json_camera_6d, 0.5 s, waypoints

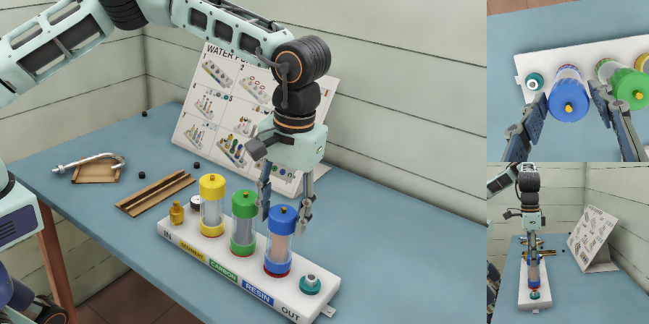R 68 96 748, -5 85 52, -85 -31 43, 60. Base. Camera 1471, 4 -85 -52
{"arm": {"position": [0.068, 0.096, 0.748], "rotation": [-0.529, 0.420, -0.737, -0.847, -0.311, 0.431], "gripper": 0.060}, "base": [0.000, 0.000, 0.000]}

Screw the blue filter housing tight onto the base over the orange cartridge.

{"arm": {"position": [0.069, 0.095, 0.749], "rotation": [-0.166, 0.505, -0.847, -0.985, -0.126, 0.118], "gripper": 0.064}, "base": [0.000, 0.000, 0.000]}
